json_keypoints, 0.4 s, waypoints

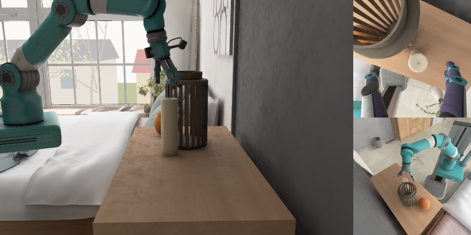R 483 -296 223, 20 1 -98, 6 -100 0, 106, tips 0 -70 119, 10 68 120, -10 69 120. Camera 148 -1189 320, 37 90 -21, 92 -38 -1
{"arm": {"points": [458.1, -297.0, 340.7, 479.0, -233.3, 222.9, 486.1, -359.0, 223.5], "thumb": [0.0, -69.7, 118.6], "index": [9.7, 68.4, 120.2], "middle": [-9.7, 68.7, 120.1]}}

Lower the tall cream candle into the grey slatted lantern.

{"arm": {"points": [461.0, -300.6, 322.3, 480.0, -236.4, 204.5, 487.7, -362.1, 204.6], "thumb": [0.0, -69.9, 118.7], "index": [9.7, 68.5, 120.2], "middle": [-9.7, 67.8, 119.9]}}
